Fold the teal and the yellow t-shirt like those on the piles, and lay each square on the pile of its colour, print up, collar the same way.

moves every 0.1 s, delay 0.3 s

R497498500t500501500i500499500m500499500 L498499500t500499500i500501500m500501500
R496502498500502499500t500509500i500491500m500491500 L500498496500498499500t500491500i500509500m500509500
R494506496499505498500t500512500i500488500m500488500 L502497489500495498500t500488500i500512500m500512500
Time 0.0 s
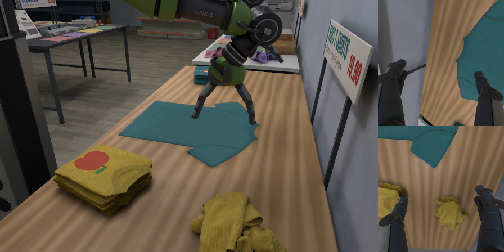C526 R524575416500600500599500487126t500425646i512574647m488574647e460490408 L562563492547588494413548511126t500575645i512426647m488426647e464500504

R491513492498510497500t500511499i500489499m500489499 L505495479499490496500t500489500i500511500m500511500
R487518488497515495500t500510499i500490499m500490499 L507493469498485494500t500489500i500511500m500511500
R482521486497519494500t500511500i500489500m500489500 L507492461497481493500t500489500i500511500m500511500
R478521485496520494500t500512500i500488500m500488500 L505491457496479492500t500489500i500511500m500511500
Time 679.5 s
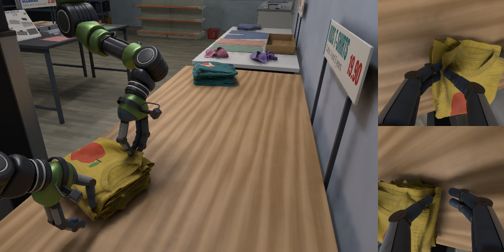C526 R444611366525592528455537419030t500476646i512523647m488523647e366519382 L464599413496599484444485418000t500513646i512495648m488495647e410524488

R499501500
hold
hold
hold
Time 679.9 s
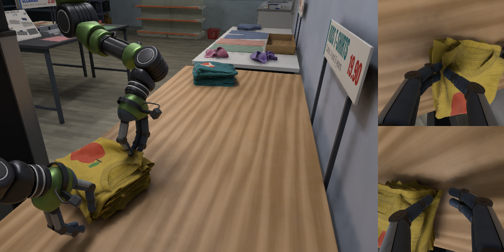C526 R444614365525593528455537419030t500476646i512523647m488523647e368518381 L464599413496599484444485418000t500513646i512495648m488495647e410524488

hold
hold
R499499502
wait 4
R500500501t500505500i500495500m500495500
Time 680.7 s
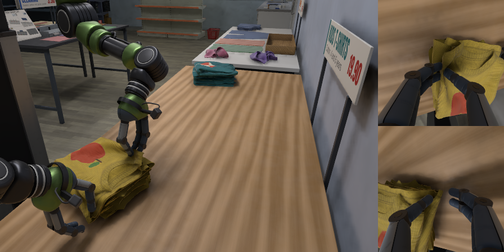C526 R444614366525593528455537419030t500476646i512523647m488523647e367519381 L464599413496599484444485418000t500513646i512495648m488495647e410524488

R501500502
R501500503t500505500i500495500m500495500
R501500504t500505500i500495500m500495500
R501500504t500505500i500495500m500495500
R501500504t500505500i500495500m500495500
R501500503t500505500i500495500m500495500
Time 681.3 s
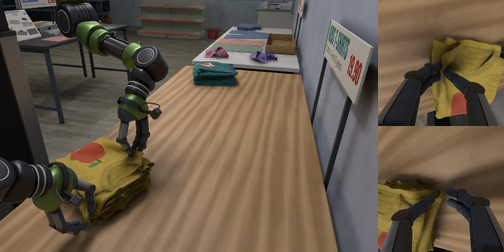C526 R444614366525593528455537419020t500481646i512518647m488518647e368519381 L464599413496599484444485418000t500513646i512495648m488495647e410524488

R501500503t500505500i500495500m500495500
R501500503t500505500i500495500m500495500
R501500503t500505500i500495500m500495500
R501500503t500505500i500495500m500495500
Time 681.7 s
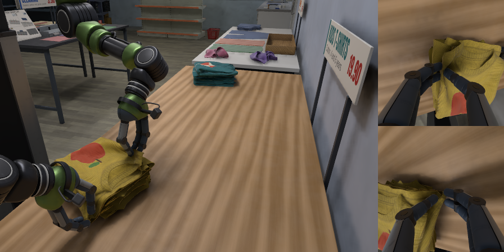C526 R445614367525593528455537419008t500487646i512512647m488512647e368518382 L464599413496599484444485418000t500513646i512495648m488495647e410524488

Rt500505500i500495500m500495500
R500499502t500505500i500495500m500494500
Rt500505500i500494500m500494500
Rt500507497i500494498m500494498
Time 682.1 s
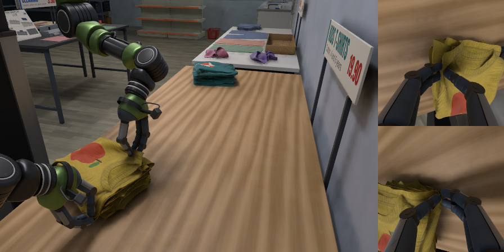C526 R445614368525593528455537419000t500493646i512507647m488507647e368518382 L464599413496599484444485418000t500513646i512495648m488495647e410524488

Rt500521488i500484491m500483491
Rt500531479i500475485m500474485
Rt500532476i500473483m500473483
Rt500529478i500475484
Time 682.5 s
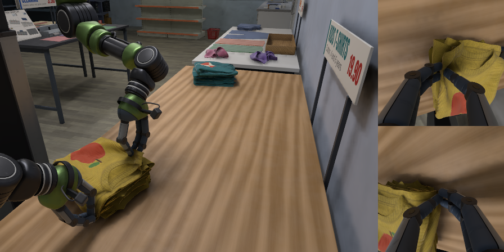C526 R445614368525593528455537419000t500496646i512503647m488504648e368518382 L464599413496599484444485418000t500513646i512495648m488495647e410524488

Rt500524482i500480487m500480487
Rt500517487i500486491m500485491
Rm500486491
hold
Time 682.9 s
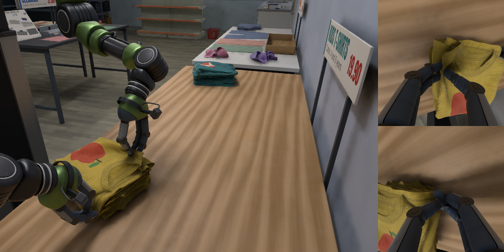C526 R445614368525593528455537419000t500509638i512492641m488492641e368518382 L464599413496599484444485418000t500513646i512495648m488495647e410524488

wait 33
R498498500
R497498498500501500500t500508494i500495497m500494496
R495497496501502501500t500487503i500514503m500513502
R494496494502503501500t500470507i500526505m500526505
R494495492503505502500
R494495491503507503500t500473508i500524506m500524506
R495495491505510504500t500472508i500526507m500525507
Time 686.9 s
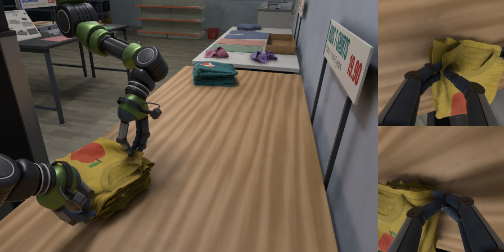C526 R444614367525593528454537419000t500507638i512495641m488495641e367519382 L464599413496599484444485418000t500513646i512495648m488495647e410524488

R496495492506513505500m500523506
R497495493507515505500i500510502m500511502
R498495494508516506500
R499496495509517507500
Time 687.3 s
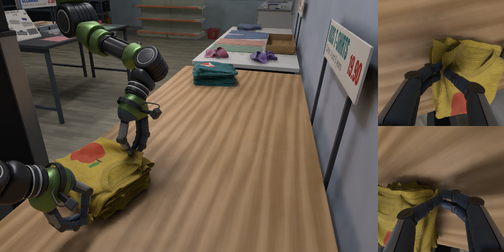C526 R443613364525592530446539425017t500482644i512517645m488516645e366519381 L464599413496599484444485418000t500513646i512495648m488495647e410524488

R499497496509517507500
R499497496509517507500
R499497497508516507500
R499497497508516507500
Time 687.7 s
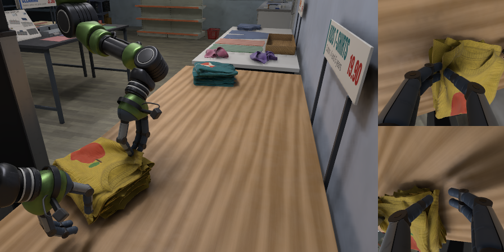C526 R442611362524591535431541440030t500476645i512522646m488523646e364520381 L464599413496599484444485418000t500513646i512495648m488495647e410524488

R499497498508516507500
R499498498509516508500
R499498498509516508500
R500498498509516509500
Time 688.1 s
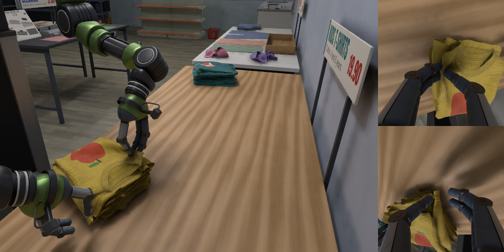C526 R442611361523589539418539458030t500476645i512522646m488523646e363520382 L464599413496599484444485418000t500513646i512495648m488495647e410524488

R500499499508516509500
R500499500508516509500
R501499502508515509500
R502499503508515509500
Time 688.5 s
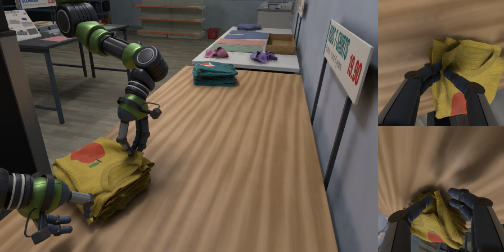C526 R442610360522587544409534478030t500476645i512522646m488523646e362521383 L464599413496599484444485418000t500513646i512495648m488495647e410524488

R503499504509515509500
R504500506509515510500
R505501507509514510500
R506501508508513510500
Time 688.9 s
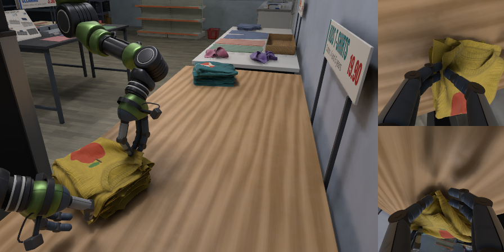C526 R443610360521585548403525497030t500476645i512522646m488523646e361521384 L464599413496599484444485418000t500513646i512495648m488495647e410524488

R506501508507512509500
R505501508505509507500
R504500507504507505500
hold
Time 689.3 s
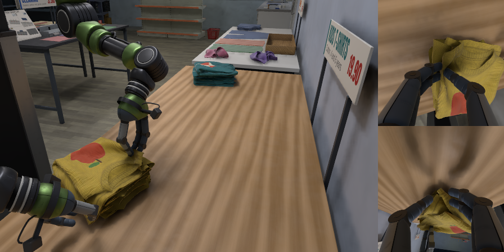C526 R444611362519582553402513515030t500476645i512522646m488523646e362521385 L464599413496599484444485418000t500513646i512495648m488495647e410524488

hold
hold
R499500501
hold
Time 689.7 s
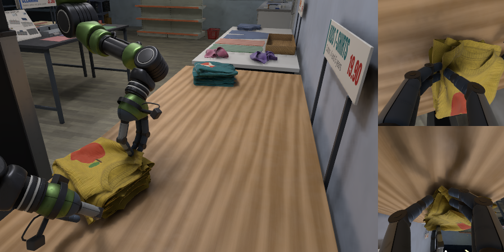C526 R446611364519581556403507523030t500476645i512522646m488523646e362521385 L464599413496599484444485418000t500513646i512495648m488495647e410524488

hold
R500500501
R500502502
R500505504
R500507505
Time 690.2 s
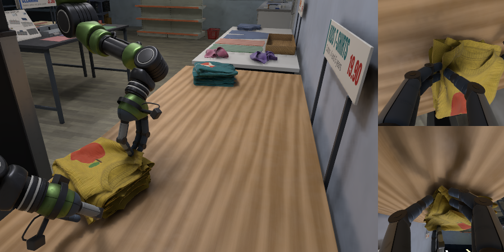C526 R446611365519581556403507523030t500476645i512522646m488523646e362521385 L464599413496599484444485418000t500513646i512495648m488495647e410524488

R499508506
R499508506
R499507506
R500505505
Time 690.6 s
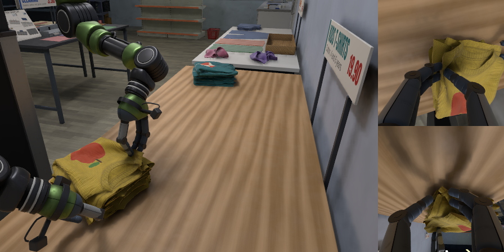C526 R446613366519581556403507523030t500476645i512522646m488523646e363521385 L464599413496599484444485418000t500513646i512495648m488495647e410524488

hold
hold
hold
hold
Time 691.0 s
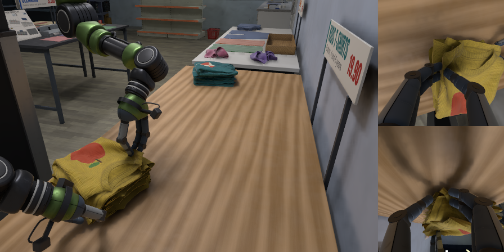C526 R446615367519581556403507523030t500476645i512522646m488523646e364520384 L464599413496599484444485418000t500513646i512495648m488495647e410524488

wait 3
Rt500504500i500496500m500496500
hold
Ri500496500m500496500
Rt500504500i500496500m500495500
Rt500504500i500496500
Ri500496500m500495500
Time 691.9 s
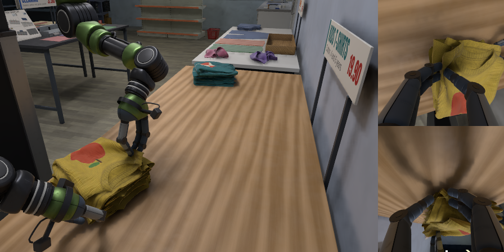C526 R446615367519581556403507523024t500479645i512519646m488520646e364520384 L464599413496599484444485418000t500513646i512495648m488495647e410524488

Rt500504500i500496500m500495500
Rt500504500i500496500m500495500
Ri500496500m500495500
Rt500504500i500496500m500495500
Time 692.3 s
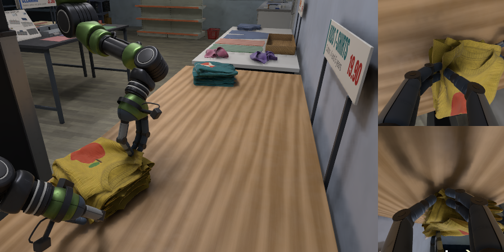C526 R446615367519581556403507523015t500483645i512515646m488515647e364520384 L464599413496599484444485418000t500513646i512495648m488495647e410524488

Rt500504500i500496500m500495500
Rt500504500i500496500m500495500
Rt500504500i500495500m500495500
Rt500504500i500495500m500495500
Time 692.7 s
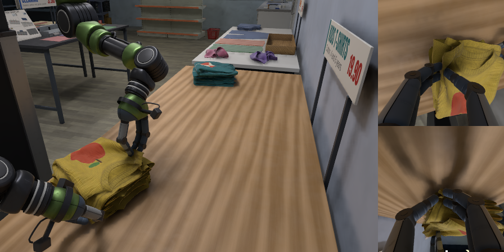C526 R446615367519581556403507523005t500488645i512511646m488510647e364520384 L464599413496599484444485418000t500513646i512495648m488495647e410524488

Rt500504500i500495500m500494500
Rt500504500i500495500
Rt500504500i500495500
R499500501t500505500
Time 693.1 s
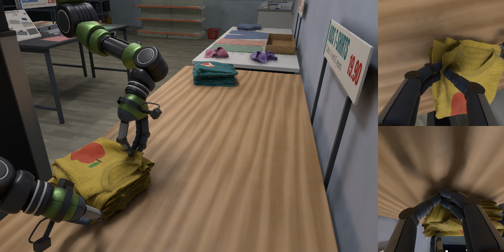C526 R446615367519581556403507523000t500493645i512505647m488504647e364520384 L464599413496599484444485418000t500513646i512495648m488495647e410524488

Rt500508496i500493497m500492496
Rt500520488i500483491m500482490
Rt500530479i500474484m500474484
Rt500531478i500473483m500473483
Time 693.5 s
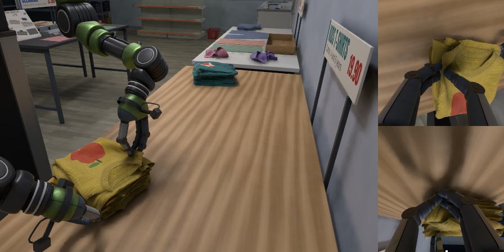C526 R446615367519581556403507523000t500494646i512503648m488503648e364520384 L464599413496599484444485418000t500513646i512495648m488495647e410524488

Rt500528480i500476484
Rt500523483i500481487m500479486
R499499501t500517487i500486491m500485490
R498499501
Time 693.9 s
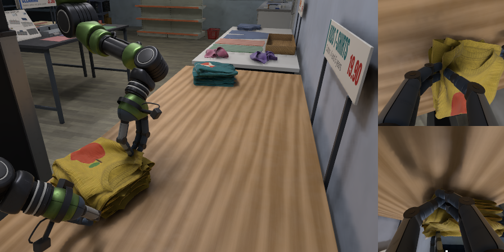C526 R446616367519581556403507523000t500506640i512493642m488493643e364520384 L464599413496599484444485418000t500513646i512495648m488495647e410524488

hold
hold
hold
R498499501
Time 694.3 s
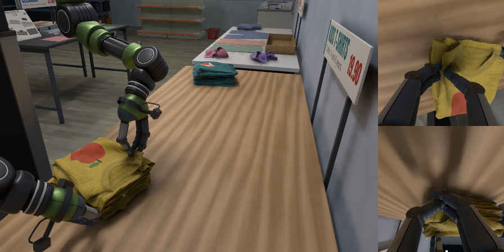C526 R446616367519581556403507523000t500508638i512491641m488491641e364520385 L464599413496599484444485418000t500513646i512495648m488495647e410524488

hold
hold
hold
hold
hold
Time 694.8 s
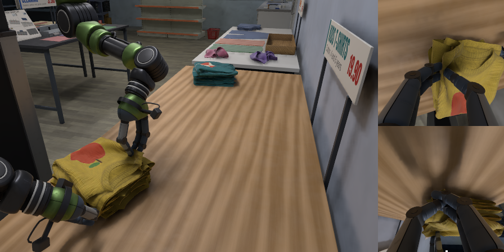C526 R446615367519581556403507523000t500508638i512491641m488491641e364521385 L464599413496599484444485418000t500513646i512495648m488495647e410524488

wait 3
R498498500t500515488i500487491m500486491
R497498498499500500500t500502497i500501498m500500498
R496496496498500499500t500477506i500525505m500525505
R495495495497500498500t500464507i500540506m500540505
R495494494496500497500
R494494494495500497500t500467508m500534507
R494495494494500496500t500480502i500517501m500517502
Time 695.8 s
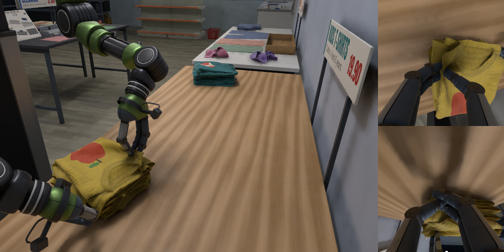C526 R445615366519581555403508523000t500505638i512496640m488496640e362521386 L464599413496599484444485418000t500513646i512495648m488495647e410524488

R495495494493499496500i500507500
R496496495492499495500
R496497496490499494500t500498500
R497498498490499494500
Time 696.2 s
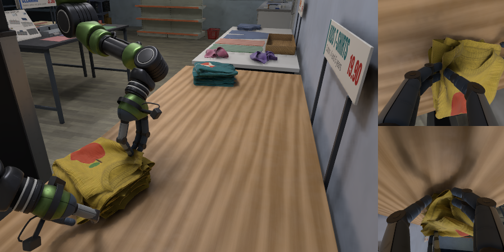C526 R443613364522584550403513522045t500469645i512531647m488531647e358523388 L464599413496599484444485418000t500513646i512495648m488495647e410524488

R497499499490499494500
R498498499490499494500
R498498500490499494500
R498498500489499494500
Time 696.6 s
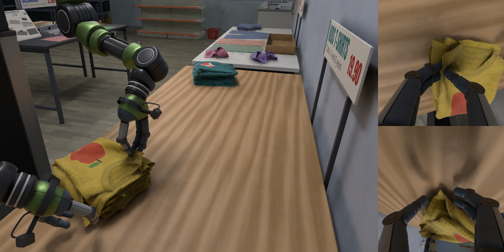C526 R442613362527587541404521519050t500466645i512533647m488532647e354524392 L464599413496599484444485418000t500513646i512495648m488495647e410524488

R498499500489499494500
R498499500489499495500
R498499500490498495500
R499499501490498495500
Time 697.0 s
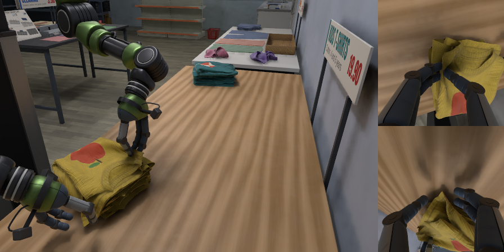C526 R442612362532589532405529515050t500466645i512533647m488532647e349525396 L464599413496599484444485418000t500513646i512495648m488495647e410524488

R498499501489498495500
R499500501489498495500
R499500502489498495500
R499502503490498495500
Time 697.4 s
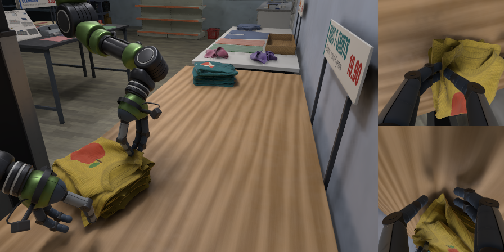C526 R442612361537590522407536509050t500466645i512533647m488532647e346526399 L464599413496599484444485418000t500513646i512495648m488495647e410524488

R500505505490498496500
R500507506490498496500
R500508506491498497500
R500506505493498498500
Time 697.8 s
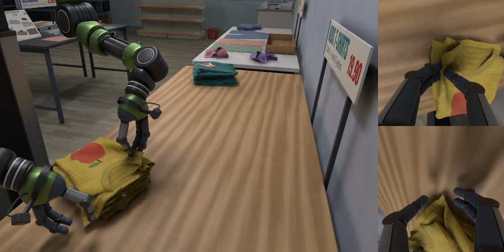C526 R442613361542590512409542503050t500466645i512533647m488532647e344526402 L464599413496599484444485418000t500513646i512495648m488495647e410524488

R500505504495499498500
hold
hold
hold
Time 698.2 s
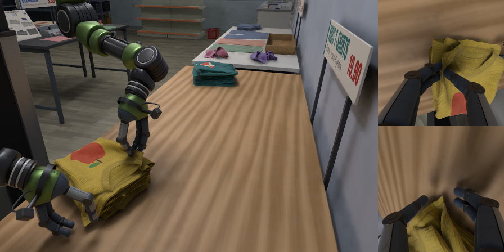C526 R442615363544590504410544496050t500466645i512533647m488532647e343526403 L464599413496599484444485418000t500513646i512495648m488495647e410524488

hold
R503500503500500501500
R507501505
R510501506
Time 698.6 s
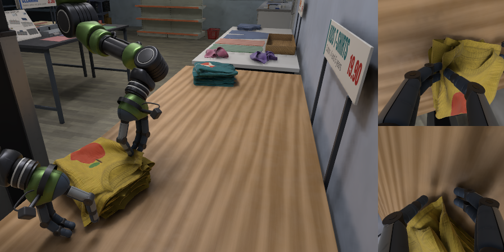C526 R442616363545589503411545496050t500466645i512533647m488532647e343526403 L464599413496599484444485418000t500513646i512495648m488495647e410524488

R511501506500500501500
R510501506
R510501507500500501500
R510500507
